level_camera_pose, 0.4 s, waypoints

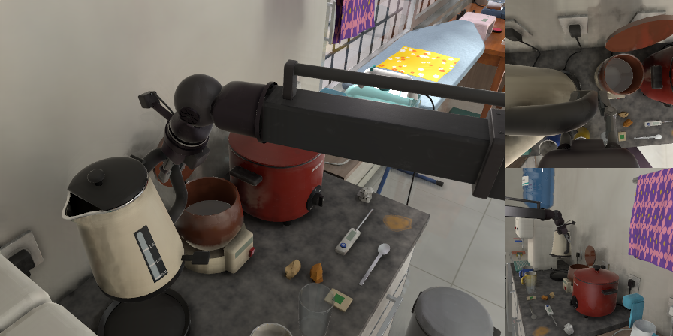R -143 457 617, -35 88 33, 62 -5 79, 26. Camera 779, 0 59 81, 100 0 0
R464614404465588533562495579026

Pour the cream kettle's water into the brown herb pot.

R477614404470587539567489574000
